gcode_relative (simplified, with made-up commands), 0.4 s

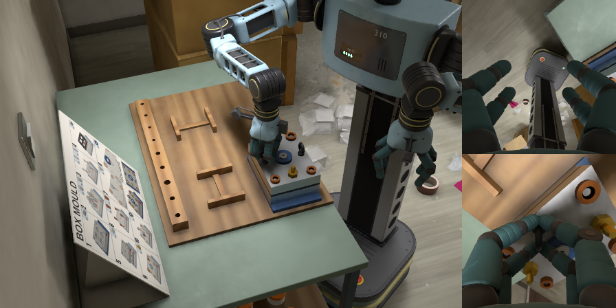R 462 -55 117, 1 0 -100, -95 -32 -1, 0, tips 19 -7 130, 19 7 130, -19 5 130, -19 -6 130. L 421 279 246, -1 0 -100, 39 -92 0, 61, tips 19 39 131, 19 -39 131, -19 -38 131, -19 38 131. Base. Camera 1219 567 1037, -52 -51 -68, -68 73 -4

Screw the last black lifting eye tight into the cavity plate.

T1 G91 G1 X0.1 Y0.2 Z0.8 A-0.2 B-0.1 C-42.8 S0.4
T1 M100 (thumb) 0.2 -2.3 1.6
T1 M100 (index) 0.0 5.2 3.6
T1 M100 (middle) 0.0 3.2 2.2
T1 M100 (ring) 0.0 -3.9 3.8
T2 G91 G1 X0.0 Y0.0 Z0.0 A0.0 B0.0 C0.0 S61.3
